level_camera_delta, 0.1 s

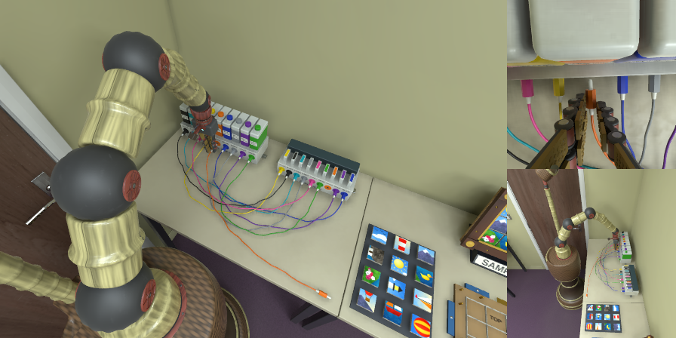R -167 831 734, 5 100 8, 90 -1 -44, 13. Base. Camera 1708, 2 80 60, 100 -2 0

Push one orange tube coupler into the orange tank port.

R503500505500500500487 B500500500
